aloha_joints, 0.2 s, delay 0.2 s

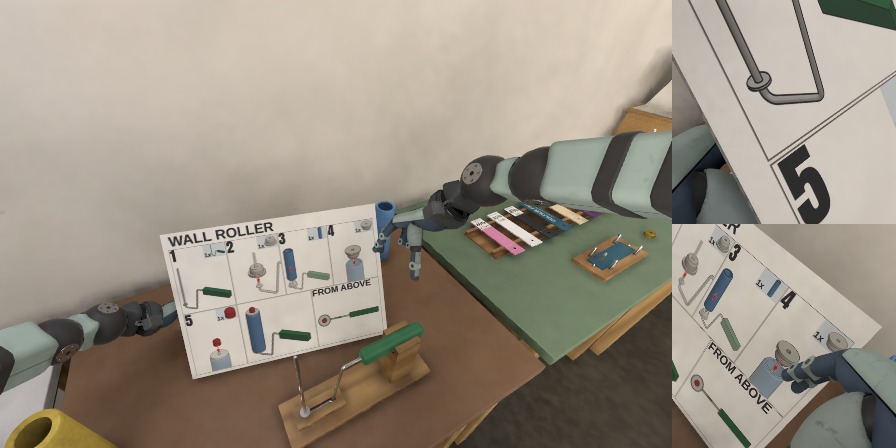R joints 161 25 2 109 -7 -36 -13, 477 -195 242, -30 32 -90, 93 30 -20, 81, tips 13 -11 103, 20 89 104, 5 90 105, -9 34 56. L joints 104 47 38 86 -6 -23 -36, 556 177 39, -21 -63 -74, -95 31 1, 50, tips 13 -8 105, 20 -71 105, 6 -70 105, -8 -34 55. Torso joints 681. Base. Head -11 39. Camera 138 -17 626, 76 -15 -63, -20 -98 0
[1.807, 0.824, 0.670, 1.503, -0.101, -0.406, -0.632, 0.63, 0.013, -0.008, 0.105, 0.020, -0.071, 0.105, 0.006, -0.070, 0.105, -0.008, -0.034, 0.055, 2.815, 0.430, 0.026, 1.897, -0.122, -0.620, -0.231, 1.00, 0.013, -0.011, 0.103, 0.020, 0.089, 0.104, 0.005, 0.090, 0.105, -0.009, 0.034, 0.056, 0.681, 0.000, 0.000, 0.000, -0.200, 0.683]

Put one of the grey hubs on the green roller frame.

[1.773, 0.805, 0.675, 1.512, -0.121, -0.366, -0.635, 0.60, 0.013, -0.009, 0.105, 0.020, -0.069, 0.105, 0.006, -0.068, 0.105, -0.008, -0.034, 0.055, 2.816, 0.430, 0.026, 1.898, -0.122, -0.619, -0.231, 1.00, 0.013, -0.010, 0.103, 0.020, 0.089, 0.104, 0.005, 0.090, 0.105, -0.009, 0.033, 0.055, 0.682, 0.000, 0.000, 0.000, -0.200, 0.683]
